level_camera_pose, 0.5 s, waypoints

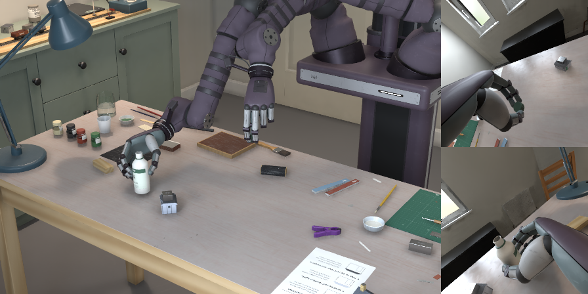R -227 826 1612, 2 44 -90, -100 0 -2, 34, tips 16 15 139, 20 64 141, 4 64 141, -13 60 135, -27 60 121. L 73 728 1614, 0 100 0, 13 0 99, 14, tips 15 -28 139, 23 -58 140, 5 -57 140, -9 -36 58, -23 -36 52. Camera 889, -1 43 90, 100 2 0
R443706653502544410400500498034t500500500i500500500m500500500r500500500l500500500 L518682653500600500513500599014t500500500i500500500m500500500r500500500l500500500

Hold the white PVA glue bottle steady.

R469705656517544412402500481019t501529493i499482494m500488496r500497499 L518682653500600500513500599000t502472489i497518493m501515493
